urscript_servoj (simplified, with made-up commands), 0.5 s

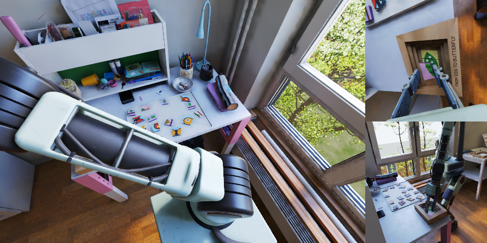R joints -62 49 -19 101 6 20 132, 443 379 47, 28 2 -96, -96 -6 -28, 42. Torso joints 284. Base. Head -22 55. Camera -13 108 728, 53 -21 -82, -37 -93 0
servoj([-1.0901, 0.8591, -0.3264, 1.7631, 0.1036, 0.3501, 2.3078])
rq_move(177)
set_torso([0.284])
set_base([0.000, 0.000, 0.0000])
set_head([-0.3833, 0.9602])

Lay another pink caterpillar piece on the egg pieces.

servoj([-1.0880, 0.8514, -0.3282, 1.7603, 0.1026, 0.3596, 2.3040])
set_base([0.000, 0.000, 0.0002])
